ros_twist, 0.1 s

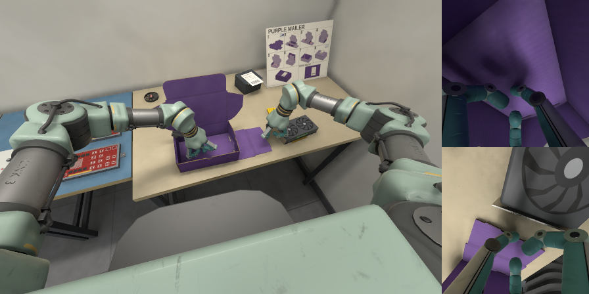R 516 -338 18, 0 19 -98, -100 -1 0, 10, tips 0 0 147, 17 9 108, -16 10 108. L 503 -34 17, 2 -26 -97, 100 1 2, 11, tips 0 -2 145, 16 -10 109, -17 -9 108. Base. Head -13 55. Camera 95 -19 628, 55 -12 -82, -22 -98 0

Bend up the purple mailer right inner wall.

right_twist: {linear: {x: 0.000, y: 0.005, z: 0.043}, angular: {x: 0.63, y: 0.01, z: -0.01}}
right_gripper: {position: 0.011}
right_thumb: {thumb_x: 0.000, thumb_y: 0.000, thumb_z: 0.000}
right_index: {index_x: 0.000, index_y: 0.000, index_z: 0.000}
right_middle: {middle_x: 0.000, middle_y: 0.000, middle_z: 0.000}
left_twist: {linear: {x: 0.000, y: 0.000, z: 0.000}, angular: {x: 0.00, y: 0.00, z: 0.00}}
left_gripper: {position: 0.017}
left_thumb: {thumb_x: 0.000, thumb_y: 0.000, thumb_z: 0.000}
left_index: {index_x: 0.000, index_y: 0.000, index_z: 0.000}
left_middle: {middle_x: 0.000, middle_y: 0.000, middle_z: 0.000}
cmd_vel: {linear: {x: 0.000, y: 0.000}, angular: {z: 0.00}}
head: {pan: 0.00, tilt: 0.00}
